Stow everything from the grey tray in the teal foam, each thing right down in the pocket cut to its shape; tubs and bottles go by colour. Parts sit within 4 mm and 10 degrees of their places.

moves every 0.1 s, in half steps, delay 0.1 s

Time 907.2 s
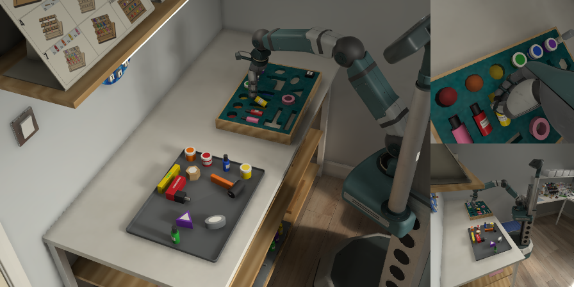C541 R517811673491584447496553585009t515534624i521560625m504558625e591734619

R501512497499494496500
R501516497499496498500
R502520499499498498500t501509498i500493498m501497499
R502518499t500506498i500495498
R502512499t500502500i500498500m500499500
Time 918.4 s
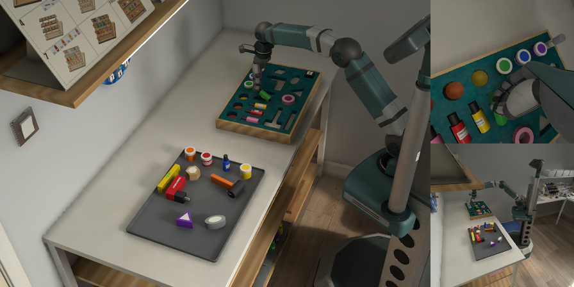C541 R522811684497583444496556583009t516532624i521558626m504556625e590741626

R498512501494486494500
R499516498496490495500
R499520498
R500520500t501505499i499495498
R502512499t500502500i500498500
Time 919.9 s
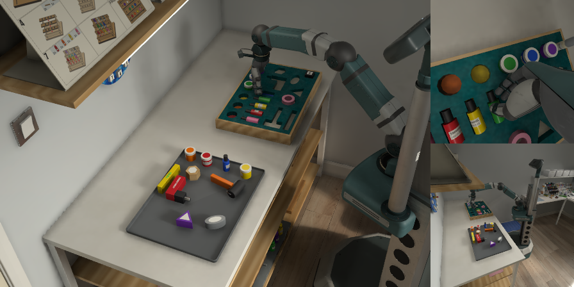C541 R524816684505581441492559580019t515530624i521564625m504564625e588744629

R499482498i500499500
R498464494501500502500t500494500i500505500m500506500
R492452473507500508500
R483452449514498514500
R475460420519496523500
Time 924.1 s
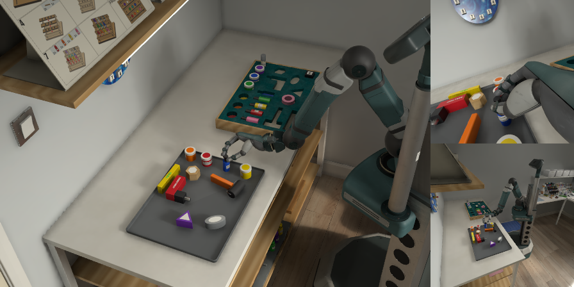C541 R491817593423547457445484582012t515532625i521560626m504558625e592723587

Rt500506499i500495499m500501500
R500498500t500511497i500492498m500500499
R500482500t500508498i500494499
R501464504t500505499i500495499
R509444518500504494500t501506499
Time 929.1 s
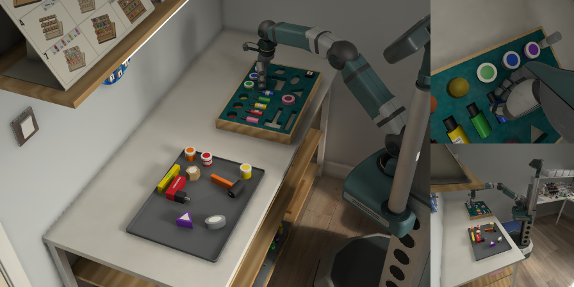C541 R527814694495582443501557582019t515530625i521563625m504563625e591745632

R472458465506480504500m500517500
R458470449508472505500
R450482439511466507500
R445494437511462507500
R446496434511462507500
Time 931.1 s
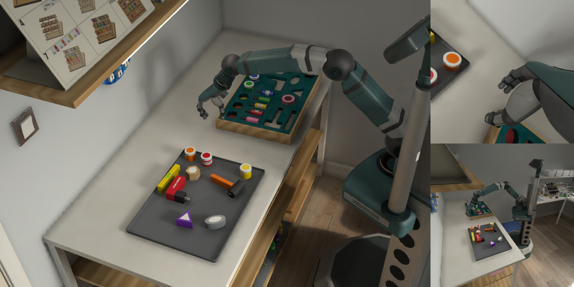C541 R477807633514599494407515534055t515512625i521581625m504581625e579735599

R445500426517464511500
R445502424517466511500
R445510426515468512500
R450526433514472510500
R459540447512476509500
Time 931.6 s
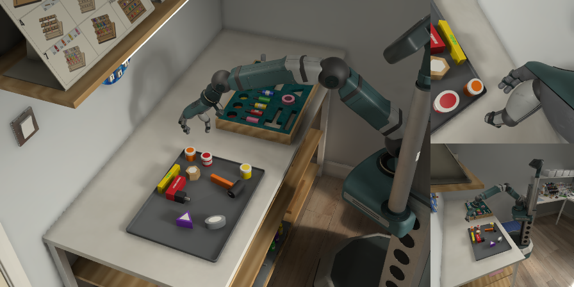C541 R464808617505599510400504508055t515512625i521581625m504581625e575737594

R478546468506486506500
R492540484503494503500
R499522496
hold
hold
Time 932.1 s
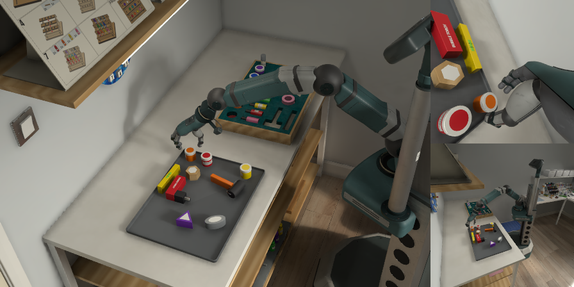C541 R458817610499599516400500496055t515512625i521581625m504581625e571741591

R502500499
R502502499t500502500
R501514497t500506500i500497500m500499500
R501526497i500495500m500496500
R501536497t500505500i500495500m500495500
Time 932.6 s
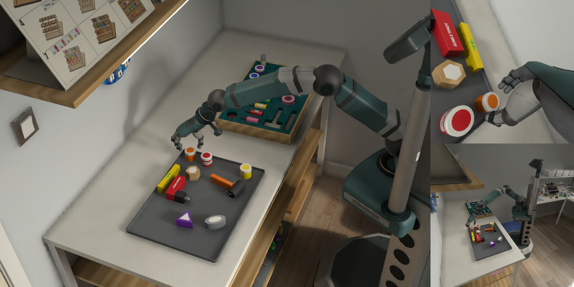C541 R458820609499599516400500496048t515516625i521579625m504580625e570742591

R501534497t500504500i500495500m500495500
R502522499t500504500i500495500m500495500
Rt500504500i500495500m500495500
Rt500504500i500495500m500495500
Rt499505500i500495500m500496500
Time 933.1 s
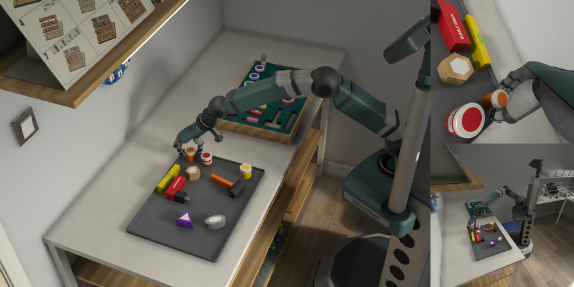C541 R458825609499599516400500496036t516521625i521571626m504572625e569743591

Rt499500500i500499500m500495500
Rt500504499i500498499m499500500
R500496500t501509498i499496499m500499499
R500484500t501513497i499494499m500499499
R501468502500502500500t501511498m500497499
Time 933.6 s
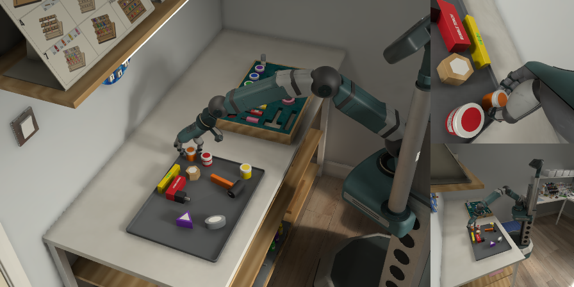C541 R458823609499599516400500496033t515523624i521570625m504572625e570742591

R511454513500504500500i500492498m500496499
R522446530500506500500m500495499
R540450556499510498500
R553462574499514498500t500508498i500494499m500497499
R561476584500516500500t500509498
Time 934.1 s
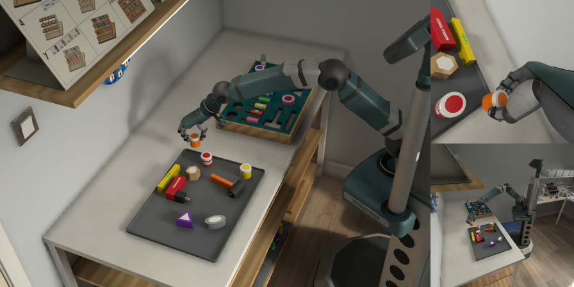C541 R464813617500599516400500502032t516523624i521569625m504571625e575737593

R562482588500516500500
R563486590499518498500i499494499
R563486590499518498500
R563486590500518500500t501510498
R563486592500518500500i500493498m501496499
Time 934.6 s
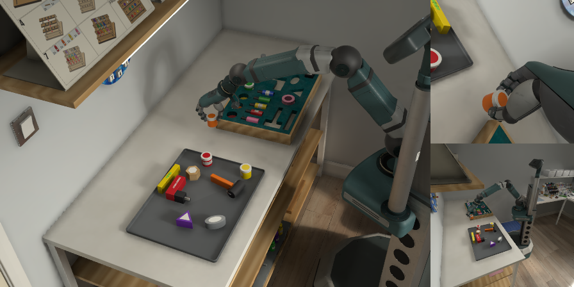C541 R481808641503599515402500519032t515523624i521570625m504571625e587729600

R563486592499518498500
R563484592499518498500
R563488590500518500500
R561496586500518500500
R552510573500516500500
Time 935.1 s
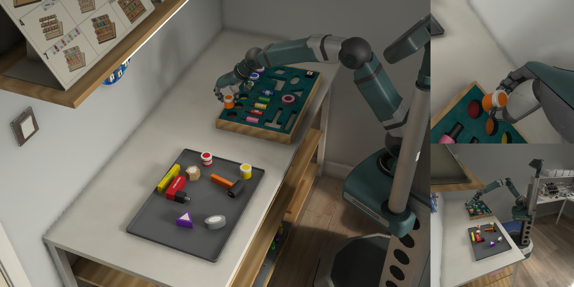C541 R497805664506599514406500535032t515523624i522569625m504571625e594726605

R540524556500512500500
R523534534
R510534516
R504520505500500500500
hold
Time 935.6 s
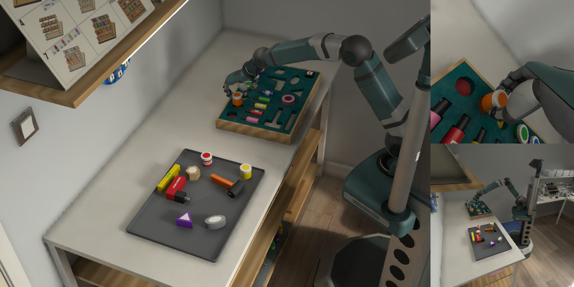C541 R502812671506599514409500541032t515523624i522569625m504571625e594727608

R503500501500500500500
R500500500
hold
R500504500505496502500
R502508499510494503500
R500510500508494504500
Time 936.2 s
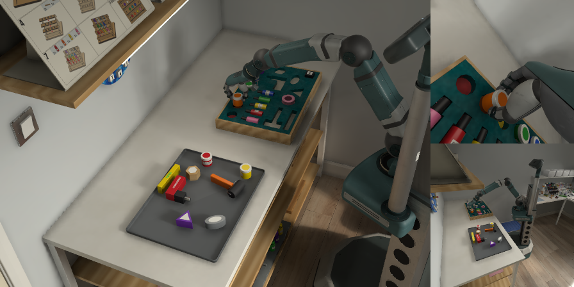C541 R503813672505598517408498538032t515523624i522569625m504571625e594727608

R500510500
R500512500500500500500
R500510500
R500510500
R500510500
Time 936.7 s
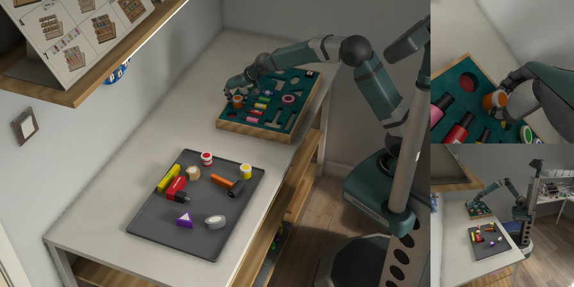C541 R502815672504598518407497537032t515523624i522569625m504571625e594727608

R500512500
R500510500
R500510500
R500510500t501508499i499495499m500497499
Rt500503500i500498500m500499500
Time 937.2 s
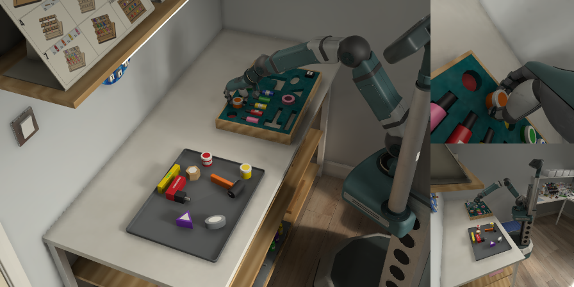C541 R502819672504598518407497537032t516523624i521569625m504571625e593728609

R500498500t500499500i500501500m500501500
Rt500497500i500503500m500503500
Rt500496500i500505500m500505500
Rt500493500i500508500m500507500
Rm500505500
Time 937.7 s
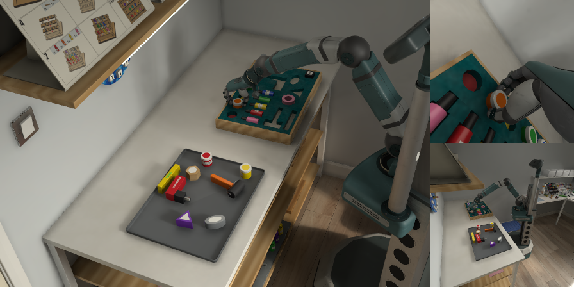C541 R502818672504598518407497537043t515518624i522575625m504576625e593728609

hold
R501498502t500499500
R500484500
R499468496t500498500i499503500m500503500
R491456476496500501500
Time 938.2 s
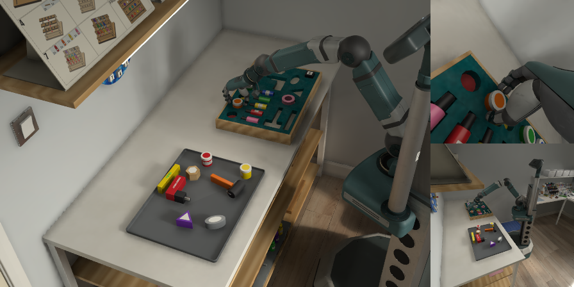C541 R502815671504598518407497537050t515514624i521580625m504580625e594727608

R480458452495500504500t500498500i500502500m500502500
R468468424491500505500
R461484406487500505500
R455494395485500505500
R453498394485500505500
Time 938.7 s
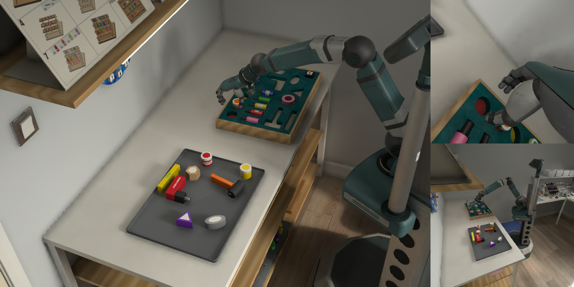C541 R494809652500600509407497538054t515512624i521582625m504582625e595724601

R454498391485500505500
R453498389485498505500
R453500389485498505500
R452500392484500504500
R454500391484500504500
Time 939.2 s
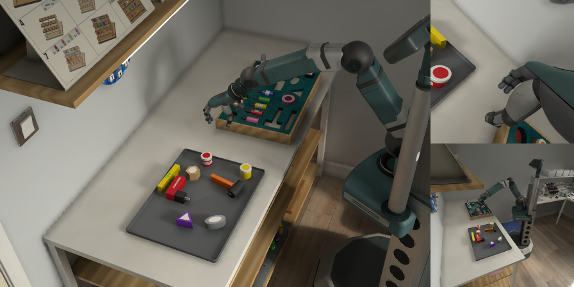C541 R482808624496600496407498537054t515512624i521582625m504582625e591725594

R455502393484500504500
R461516404486500503500
R467532421490500502500
R480540450494500500500
R492538477496500501500
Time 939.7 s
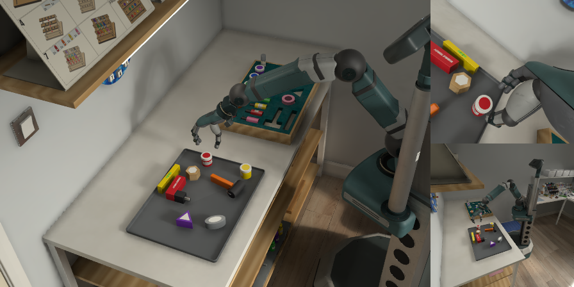C541 R473814603494599486407500537054t515512624i521582625m504582625e584728589

R498526494
hold
hold
hold
R502514499t500502500i500497500m500497500
R501528497t500505500m500499500
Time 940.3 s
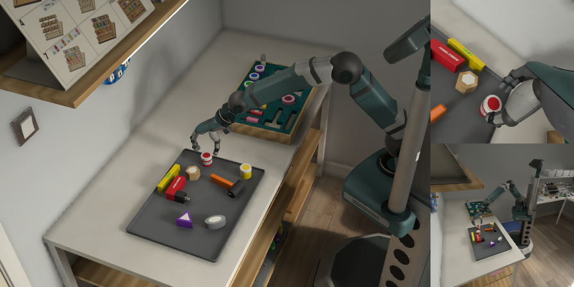C541 R473817602494599485407500537054t515512624i521581625m504582625e583729589

R501536497i500496500m500496500
R500532500t500505500i500495500m500495500
R501520502t500504500i500495500
Rt500504500i500495500m500495500
Rt500504500i500495500m500495500
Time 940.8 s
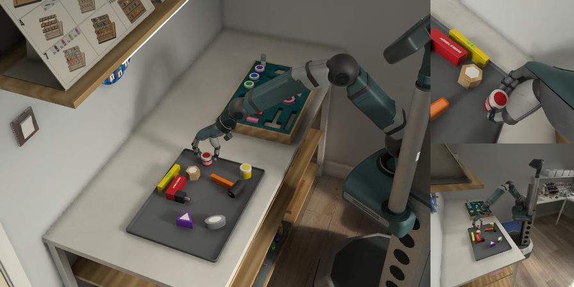C541 R473824602494599485407500537041t515519625i521575625m504575625e581731589

Rt500504500i500495500m500495500
Rt500501500i499500500m500495500
Rt500499500i500501500m500495500
Rt500503500i500497500m500500499
Rt500509498i500494499m500500499
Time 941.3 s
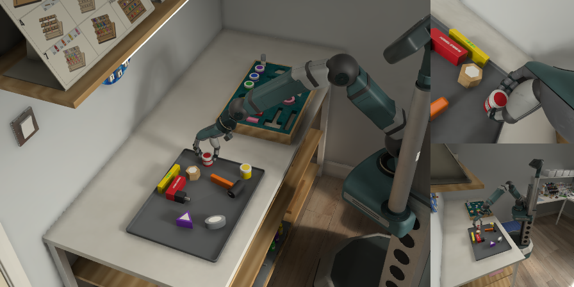C541 R473824602494599485407500537036t515519625i521572626m504569626e581731589

R500496500i500495499
R500482500m500498500
R501466504i500495499
R510450522500504500500i500494499
R518444544500508500500m500497499
